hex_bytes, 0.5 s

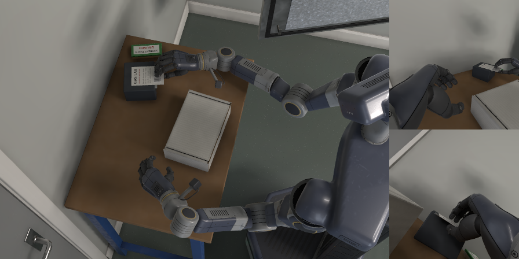R -160 1546 917, -86 47 -18, -46 -88 -9, 12, tips 15 34 125, 21 61 125, 4 60 126, -13 61 122, -27 63 109. L -146 1493 560, 3 68 73, 84 38 -39, 44, tips 14 -18 124, 21 -76 126, 4 -76 126, -12 -77 121, -28 -79 109. Base. Camera 2525, -2 91 41, 100 3 0

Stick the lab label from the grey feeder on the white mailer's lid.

800800800800800800FFF8028678028007938038007AC8037FE7978027FD7938018008008008008008008A6800800800800800800800800800800800800800800800800800800
